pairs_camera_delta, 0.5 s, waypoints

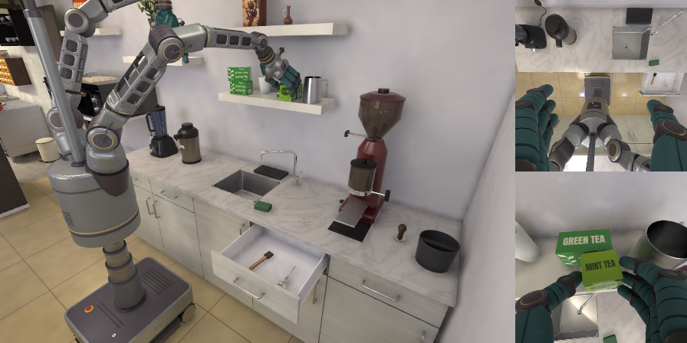R 163 -485 1565, 47 38 80, 76 28 -58, 79, tips 0 -55 232, 37 51 235, 0 52 235, -37 51 235. L -485 -638 1521, 1 90 44, 81 25 -53, 202, tips 0 120 232, 37 -117 234, 0 -117 234, -37 -117 234. Camera 1816, -2 -90 -44

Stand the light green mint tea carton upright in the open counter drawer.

R: position x=+1 y=+0 z=+1 grip=-5 thumb thumb_x=+0 thumb_y=+1 thumb_z=+0 index index_x=+0 index_y=-9 index_z=+0 middle middle_x=+0 middle_y=-2 middle_z=+0 ring ring_x=+0 ring_y=-9 ring_z=+0 | L: position x=+0 y=+0 z=+0
